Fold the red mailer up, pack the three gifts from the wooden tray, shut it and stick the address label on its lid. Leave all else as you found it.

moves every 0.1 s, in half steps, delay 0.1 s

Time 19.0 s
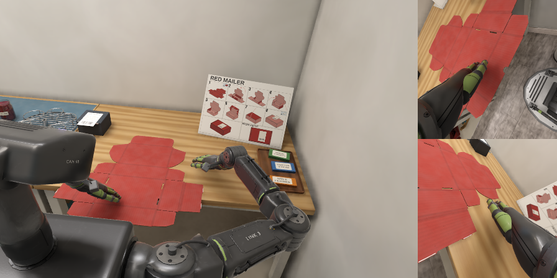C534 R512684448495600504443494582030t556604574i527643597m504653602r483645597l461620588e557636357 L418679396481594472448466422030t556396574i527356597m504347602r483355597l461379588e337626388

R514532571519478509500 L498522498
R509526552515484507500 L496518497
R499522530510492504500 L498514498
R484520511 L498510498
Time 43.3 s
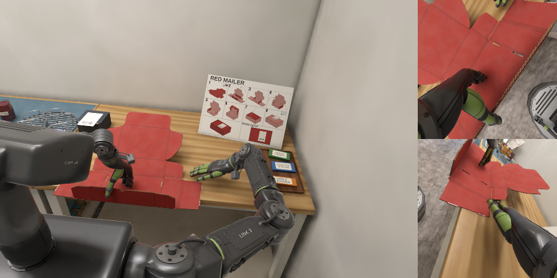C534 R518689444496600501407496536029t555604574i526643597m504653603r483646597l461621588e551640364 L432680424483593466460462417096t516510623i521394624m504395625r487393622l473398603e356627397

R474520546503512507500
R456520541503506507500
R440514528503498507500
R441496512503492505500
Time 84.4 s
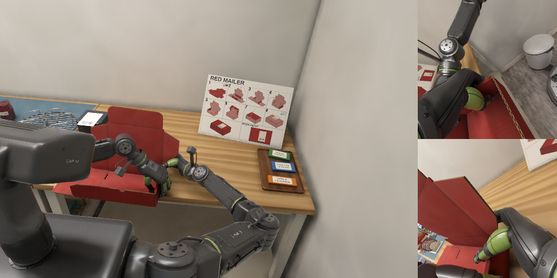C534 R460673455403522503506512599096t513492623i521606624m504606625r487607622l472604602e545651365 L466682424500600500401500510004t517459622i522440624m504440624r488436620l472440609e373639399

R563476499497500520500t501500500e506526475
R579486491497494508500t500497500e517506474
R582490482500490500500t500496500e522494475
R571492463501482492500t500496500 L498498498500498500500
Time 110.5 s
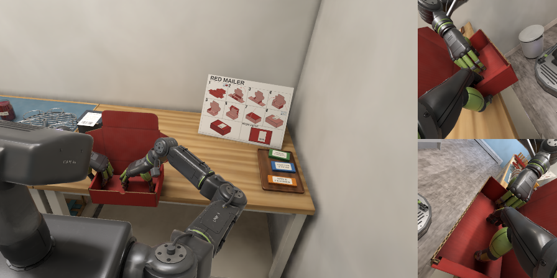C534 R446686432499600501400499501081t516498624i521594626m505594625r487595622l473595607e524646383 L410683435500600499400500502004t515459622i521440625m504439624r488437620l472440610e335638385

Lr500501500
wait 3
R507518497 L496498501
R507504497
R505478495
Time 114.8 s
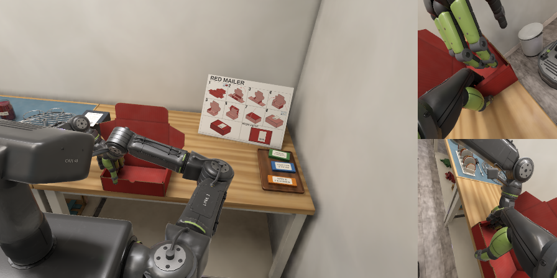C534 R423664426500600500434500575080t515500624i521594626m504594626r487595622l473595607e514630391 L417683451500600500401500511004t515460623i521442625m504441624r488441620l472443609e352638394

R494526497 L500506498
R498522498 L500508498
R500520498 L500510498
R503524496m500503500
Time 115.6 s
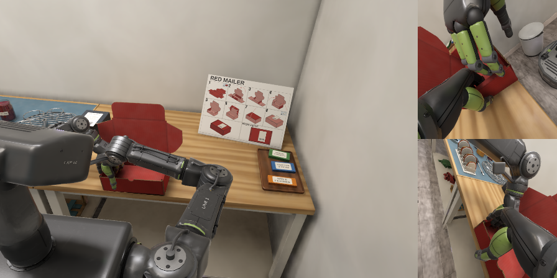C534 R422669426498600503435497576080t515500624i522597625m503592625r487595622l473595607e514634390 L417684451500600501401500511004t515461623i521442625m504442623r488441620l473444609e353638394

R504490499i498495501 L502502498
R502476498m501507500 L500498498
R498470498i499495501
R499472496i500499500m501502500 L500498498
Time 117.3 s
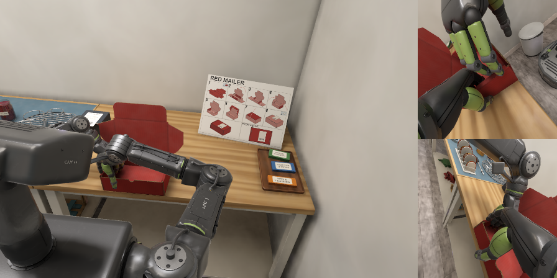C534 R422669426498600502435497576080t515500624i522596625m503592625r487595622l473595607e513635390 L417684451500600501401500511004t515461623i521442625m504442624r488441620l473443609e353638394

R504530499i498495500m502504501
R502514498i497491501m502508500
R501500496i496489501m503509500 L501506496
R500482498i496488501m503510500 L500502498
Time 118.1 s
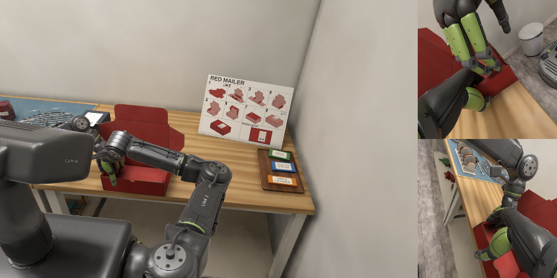C534 R422666426500600500435500576079t515500624i519589626m505598625r487595622l473595607e513631391 L417684451500600500401500511004t515461623i521442625m504442623r488441620l473443609e352638394

Ri502506500m498495500
Rm498494500 Lt501481492i499515494m500507497
R502498498
B501500500
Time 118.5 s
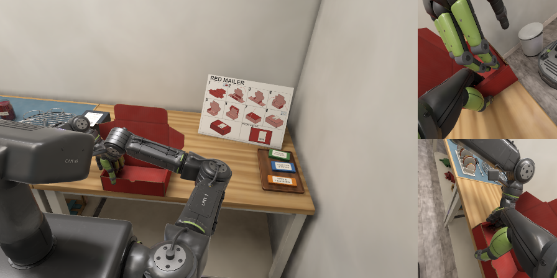C534 R422664426500600500435500576080t515500624i520593626m504596625r487595622l473595607e513630391 L417684451500600500401500511004t515461623i521442625m504442623r488441620l473443609e352638394

B507498500
B518495500
B531491500
B541488500
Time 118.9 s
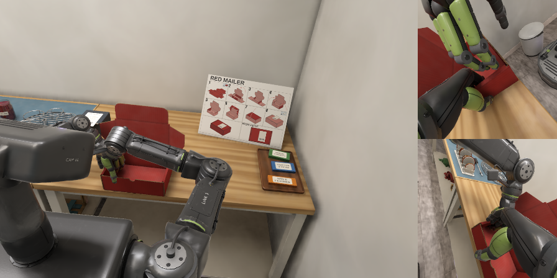C534 R423663428500600501435500576080t515500624i521594626m504595625r487595622l473595607e514630394 L417683453500600501401500511004t515461623i522443625m504442624r488441620l473443609e354638398

B547487500
B549487500
B545487501
B538489501
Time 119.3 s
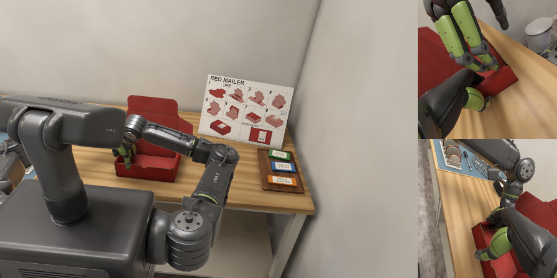C534 R430664449500600500435500576080t515500624i521594626m504595625r487595622l473595607e521631413 L425684474500600500401500511004t515461623i522443625m504442624r488441620l473443609e361638417

B527492500
B515496499
hold
L497498493
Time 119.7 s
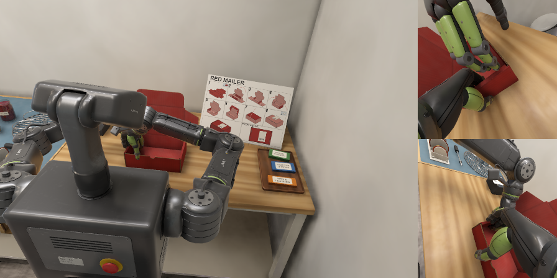C534 R435664461500600500435500576080t515500624i521594626m504595625r487595622l473595607e525630426 L429684486500600500401500511004t515461623i522443625m504442624r488441620l473443609e364638429

hold
Lt501480492m501507497r500501500l500502499
hold
hold
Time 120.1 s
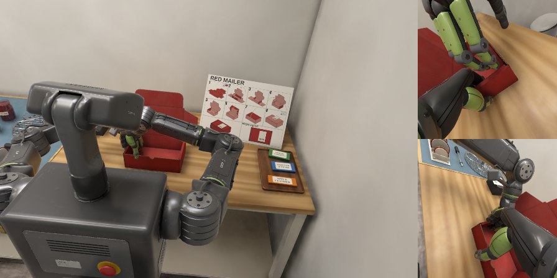C534 R434663460500600500435500576080t515500624i521594626m504595625r487595622l473595607e525630426 L428684485500600500401500511004t515461623i522443625m504442624r488442620l473444609e364638429

hold
hold
R507488497500502500500 Lt501484494i498511496m500505498r500501500l500501500
R516478499500504500500t500502500i500501500r500497500l499499500 Lt500495499i499504499m500502500
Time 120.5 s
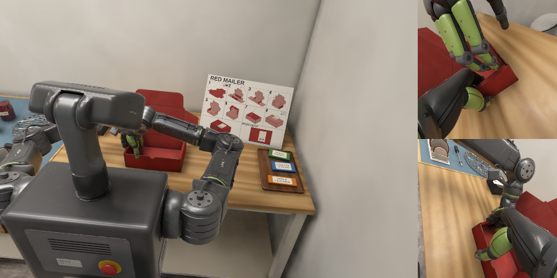C534 R434664460500600500435500576080t515500624i521594626m504595625r487595622l473595607e525630426 L429684486500600500401500511004t515462623i522443625m504443624r488442620l473444608e365638429

R541472499500512500500t500507501i500499500m500499500 Lt500501500i500499500m500499500r500499500l500499500
R567472497500522500500t500502500i500498500m500497500r500498500 L500496498t500503500i501497500m500497500r500496500l500498500
R590474497500528500500t500507501m500498500 Lt500505500i501495500m500495500r500494500l499495500
R602476497500532500500t500498500m500498500 L502494498t500512500i500489500m500489500r500491501l500488500
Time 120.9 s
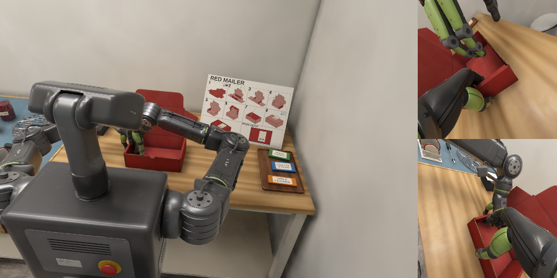C534 R443659460500600500442500582075t515504625i521593626m504594625r487592622l473591609e531628424 L429684486500600500401500511008t515464624i521441625m504441624r488441621l473443609e365638429

R606478498500532500500 L502486498i500491500m500491501r500492501l500488501
R604482497500532500500t500502500i500497500m500495500r500495500l500499500e572486459 L502474498i499495500m500495501l500490500
R604490499498526498500t500502500 L501452496
R605496502498520498500i500497500m500495500r500495500 L501432496t500501501r500499500l500498500
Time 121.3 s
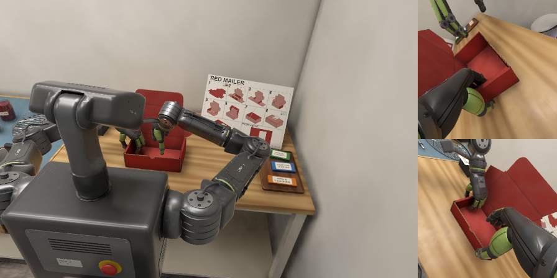C534 R465655461499600501463499593073t515503625i521591626m504591625r487592622l473589609e547626416 L429681486500600500401500511029t515475624i521431625m504431625r488431621l473430609e364637429

R605502504500516500500t500502500i500497500r500498500 L500422498
R605506504500512500500i500499500m500499500 L498424498500498500500m500499500
R605510504500510498500t500512500i500495500m500497500 L489430496498490500500
R605510504500510498500t500502500i500499500m500499500 L475440494494482499500e479468494
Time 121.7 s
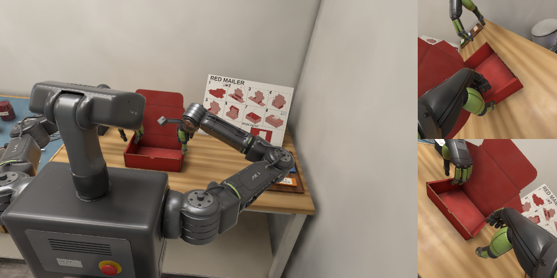C534 R488655462500600500476500597066t515507625i521588626m504587625r487587622l474586610e561627404 L429666485500600500401500510030t515476625i521431625m504431625r488431622l473428609e364630430

R604508499500512500500t500510499i500494499m500496499 L461450491492474499500
R602506495500512500500t500495500i500501500m499501500 L453458490492468499500
R603506491500510500500t500495500 L449464487492466499500
R604504487500510500500t500493500 L449464487492464499500
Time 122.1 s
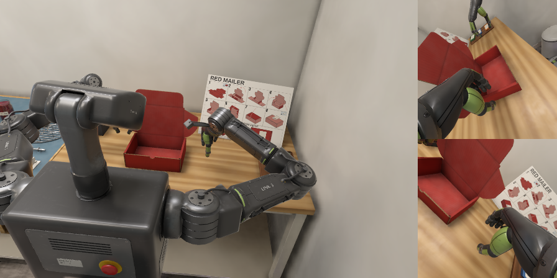C534 R511658462500600500484500599054t515514625i521583625m504584625r487587622l474586610e572628389 L421655484501600496400501492030t515476625i521431625m504430625r488431622l473428609e356625427

R606504486500512498500m500501500 L451462490492464497500
R604504485500512498500 L453462490490466496500t500506500i500494500m500495500r500494500l500494500
R604504485500510500500 L457470489490466496500t500515500i500485500m500486500r500488500l500485500
R604504485500510500500 L463478492491466494500m500486500r500488500
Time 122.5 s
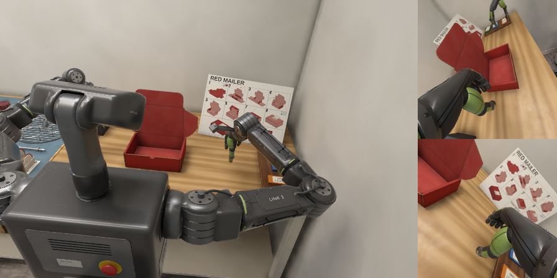C534 R534659459500600500492500600064t515507625i521586626m504586625r487587622l474586610e579626373 L411647481505599490406501466032t515477625i521430625m504429625r488429622l473427609e347623421

R604504485500512498500 L473486493490468490500i500491500r500490500
R604506485500512498500 L482494497490468488500
R604506487502512500500 L486500498490468486500
R604504485502512500500 L487500496490468486500e474502475
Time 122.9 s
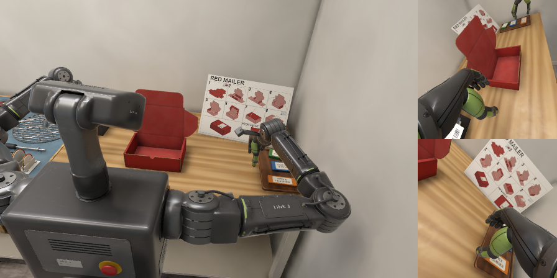C534 R557661457500600500500500600064t515507625i521586626m504586625r487587622l474586610e582624361 L406644480514598484417503444059t515490625i521416625m504416625r488416622l473413609e340623415

R602502485500510498500 L487498496490468486500e474500473
R600504485500510498500 L487498496490468486500e476504474
R585504488500510498500 L487500496490468486500e478502476
R564502491500508500500 L487500496490468486500
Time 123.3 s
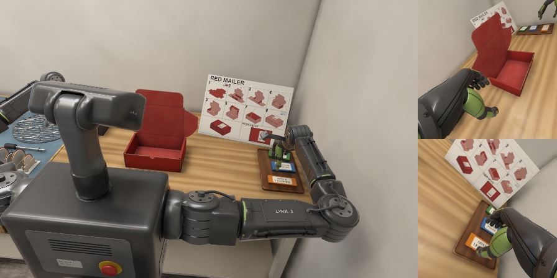C534 R579662454500600500508500600064t515507625i521586626m504586625r487587622l474586610e583622354 L403644480529594482434506425060t515491625i521416625m504415625r488415622l473413609e335624410

R538498494 L487500496490468486500
R515496496500502498500 L487500496490470486500
L487500494490470486500
L487500494490468486500
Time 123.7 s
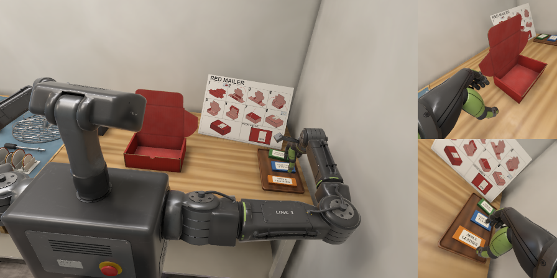C534 R589663453500600500511500599064t515507625i521586626m504586625r487587622l474586610e583623353 L402644479542589484454505411060t515491625i521416625m504415625r488415622l473413609e330624404

R498498498 L487500494490468486500
L487500496490470486500
L490500496492478488500
L495500495495486493500
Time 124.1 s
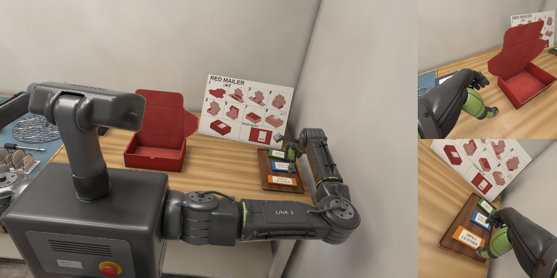C534 R589663453500600500512500599064t515507625i521586626m504586625r487587622l474586610e583623353 L399644479555583489477502403060t515491625i521416625m504415625r488415622l473413609e326625398

L496498497498492498500
hold
L498498498500500500500
hold
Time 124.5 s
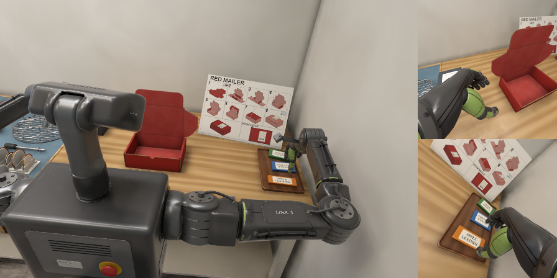C534 R589663453500600500512500599064t515507625i521586626m504586625r487587622l474586610e583623353 L399644478558581491484500401060t515491625i521416625m504415625r488415622l473413609e325624397

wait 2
R496496499
L496498497
hold
R498496498
hold
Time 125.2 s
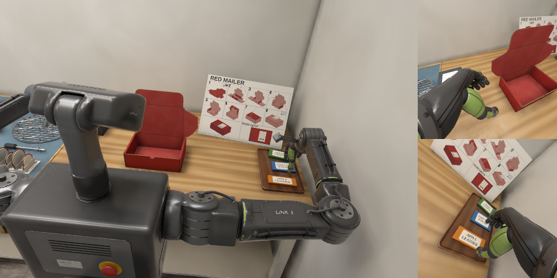C534 R589663453500600500512500599064t515507625i521586626m504586625r487587622l474586610e583623353 L399644478558581491484500401060t515491625i521416625m504415625r488415622l473413609e325625397

hold
R498510498
R498526498
R496548499500502500500
R496562499
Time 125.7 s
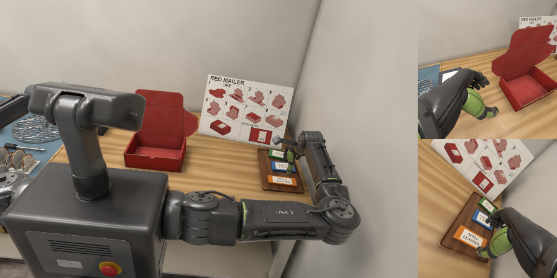C534 R589667453500600500512500599064t515507625i521586626m504586625r487587622l474586610e583623353 L398644478558581491484500401060t515491625i521416625m504415625r488415622l473413609e325625397

R496562499500502500500
R498556498
R498546500
R498538498t500505500i500496500m500494500r500494500l499500499
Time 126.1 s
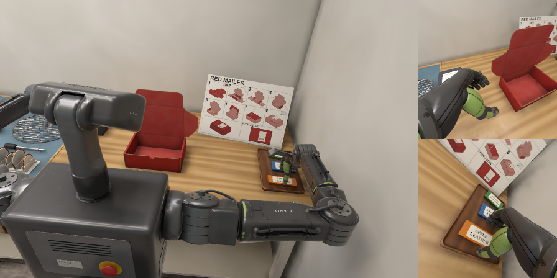C534 R588680453500600500513500599064t515507625i521586626m504586625r487587622l474586610e583624353 L399644478558581491484500401060t515491625i521416625m504415625r488415622l473413609e325625397

R498522498t500511500i500489500m500488500r500488500l499493499
R498510498t500511500m500488500r500488500
Rt500511500i500489500m500488500r500488500
Rt500509500m500495500r500495500l499493499
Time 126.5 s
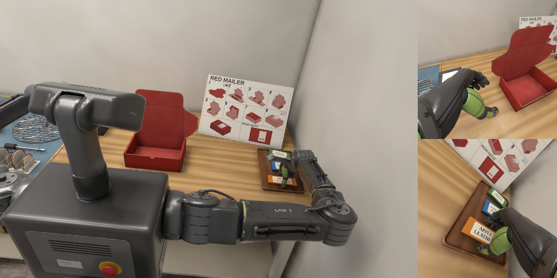C534 R588685453500600500513500599044t515517625i521576626m504575625r487575622l473579610e583625354 L399644478558581491484500401060t515491625i521416625m504415625r488415622l473413609e325625397

Rt500499500i500497500m500499500r500499500l499495500
Rt500506499i500497499m500499499r500499500l500493500
Rt500513497i500494498m500496498r500498499l500496500
Rt501519496i500492498m500495498
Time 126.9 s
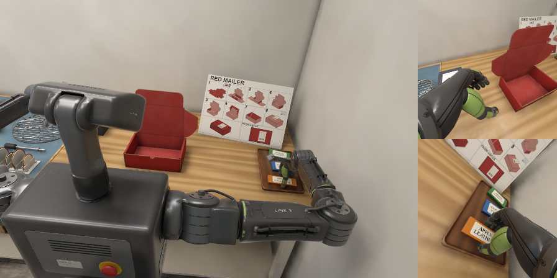C534 R588685453500600500513500599042t515516625i521573626m504574626r487574622l473572609e583625354 L399644478558581491484500401060t515491625i521416625m504415625r488415622l473413609e325625397

Rr500497499
Rt500518496i500490498m501494499r500498500l500498500
hold
hold
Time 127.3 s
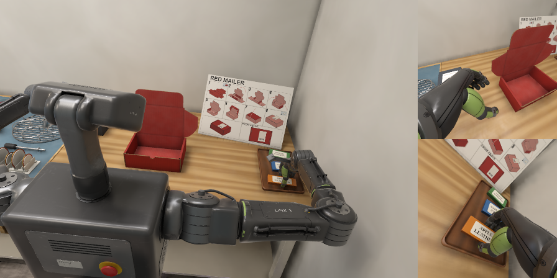C534 R588685453500600500513500599040t516518624i521573625m504573625r487573622l473569609e583625354 L399644478558581491484500401060t515491625i521416625m504415625r488415622l473413609e325625397

hold
R500492498
R498478498
R498462498
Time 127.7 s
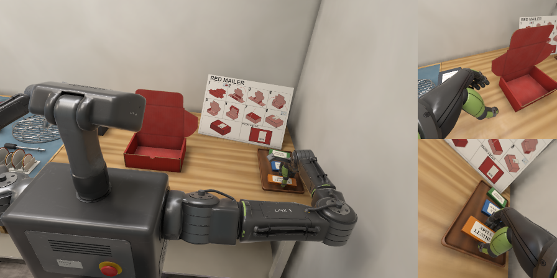C534 R588685453500600500513500599040t516518624i521573625m504573625r487573622l473569609e583625354 L399644478558581491484500401060t515491625i521416625m504415625r488415622l473413609e325625397

R494444497
R493432495
R490422490
R488420488
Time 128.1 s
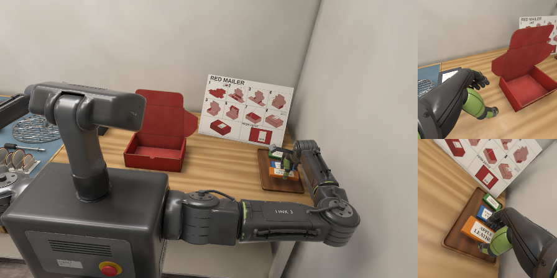C534 R587672453500600500513500599040t516518624i521573625m504573625r487573622l473569609e583623352 L399644478558581491484500401060t515491625i521416625m504415625r488415622l473413609e325625397

R488434490
R493456495t499517496r501497499
R496476497
hold
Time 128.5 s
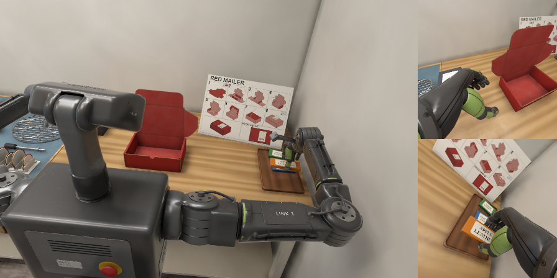C534 R586661451500600500513500599040t516518624i521573625m504573625r487573622l473569609e583622351 L398644478558581491484500401060t515491625i521416625m504415625r488415622l473413609e325625397

hold
R498498498
R494498497
R480498501 L497500504501494496500
R459496505 L496500510503486494500
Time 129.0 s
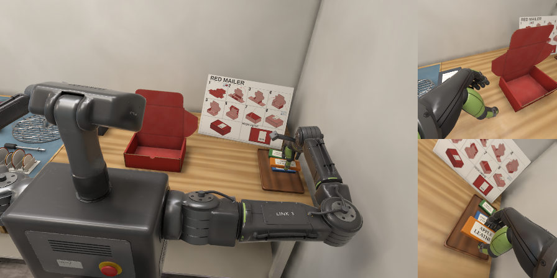C534 R585660451500600500513500599040t516518624i521573625m504573625r488573621l473569609e583622351 L399644479558581491484500401060t515491625i521416625m504415625r488415622l473413609e325625397

R428496508500498502500 L497502516505478493500
R403496512 L496504524506470489500
R392496514500498500500 L498504526506466487500
R390496514500498500500 L498504526508466487500
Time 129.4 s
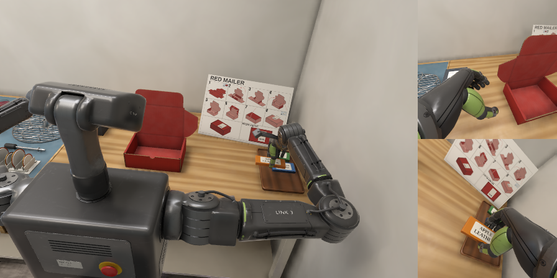C534 R568660453500600500512500599040t516518624i521573625m504573625r488573621l473569609e583623354 L398645484564577505503504400060t515491625i521416625m504415625r488415622l473413609e325625395

R388496513 L500504526508466487500
R390496514500498502500 L499504528508466487500
R390496514 L499504528508466487500
R390498514500496500500e479514574 L500504526507464485500
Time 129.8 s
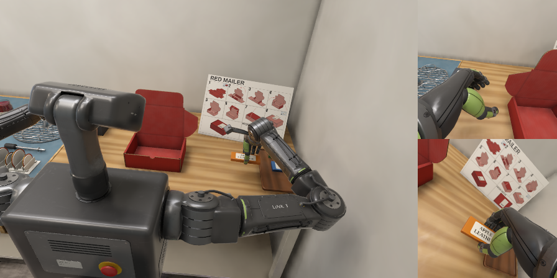C534 R545660456499600500511500599040t516518624i521573625m504573625r488573621l473569609e581627365 L398646491567570526529508405060t515491625i521416625m504415625r488415622l473413609e325627395

R390498514 L500502526507464485500
R390496514 L502504527508466487500
R390498514500498502500 L501504529508464487500
R392498514 L501504529508464487500
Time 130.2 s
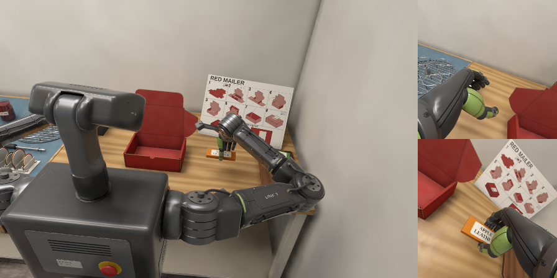C534 R521660460500600500510500599040t516518624i521573625m504573625r488573621l473569609e575631382 L398647498564561547554508416060t515491625i521416625m504415625r488415622l473413609e327631399

R393498518500498500500 L501502529508466487500e525520531
R393500522e433504586 L503502529508466487500e530518536
R392502524500498500500e425502583 L503504529506464487500
R394502527500498500500e424502574 L503504529506464487500
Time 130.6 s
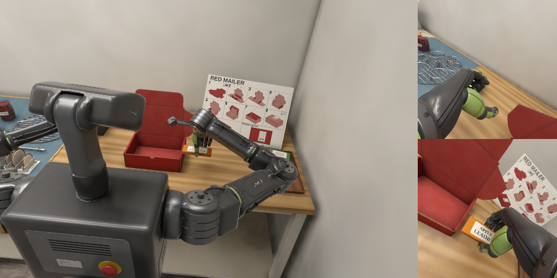C534 R497660465500600500509500600040t516518624i521573625m504573625r488573621l473569609e563633401 L398648506555552566574506433060t515491625i521416625m504415625r488415622l473413609e333636406

R396504527500498500500 L503502529508466487500
R398504527500498500500 L504502527508468489500
R400504530 L505502519506474491500
R405510533 L504500511503482494500
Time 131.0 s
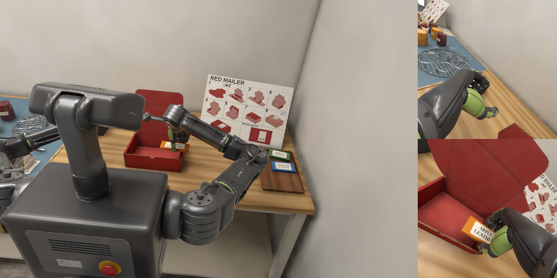C534 R474661471500600500507500600040t516518624i521573625m504573625r488573621l473569609e544634417 L398649513541544580589501454060t515491625i521416625m504415625r488415622l473413609e342641414

R417520533 L501498504
R434532529
R460550518e464520508 L502496498502500500500
R483566507e488528498
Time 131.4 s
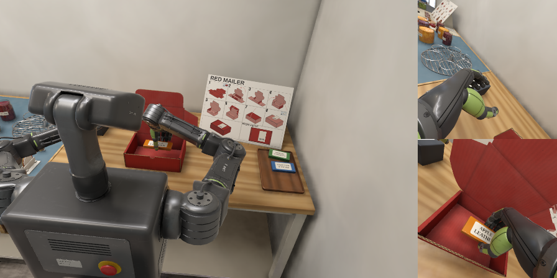C534 R457667478500600500507500600040t516518624i521573625m504573625r488573621l473569609e527636424 L398649514537542583591500459060t515491625i521416625m504415625r488415622l473413609e346643416

R497570504 L505498497500500500500
R502566500
R502548498 L500496498
R502532498
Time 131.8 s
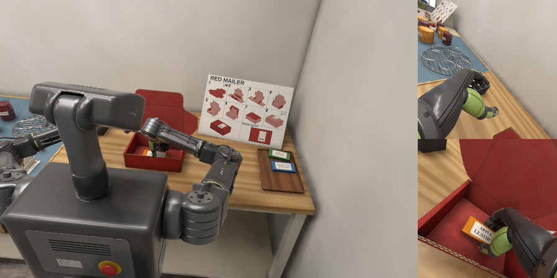C534 R456682479500600500507500600040t516518624i521573625m504573625r488573621l473569609e525642423 L398649514537542583591500459060t515491625i521416625m504415625r488415622l473413609e346643416

R502516498
R503506496
hold
hold
